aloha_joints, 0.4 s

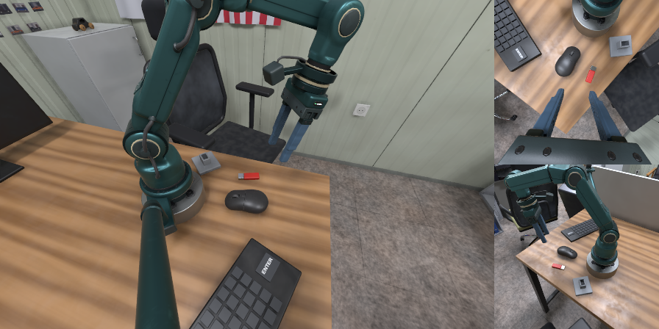R joints 12 27 77 2 91 -3, 246 -85 148, -24 8 -97, 16 99 4, 49. Camera 38 -328 409, 33 62 -71, 89 -46 0
[0.202, 0.472, 1.338, 0.030, 1.587, -0.051, 0.62]

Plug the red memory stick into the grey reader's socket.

[0.125, 0.836, 1.280, 0.168, 1.613, 0.228, 0.53]
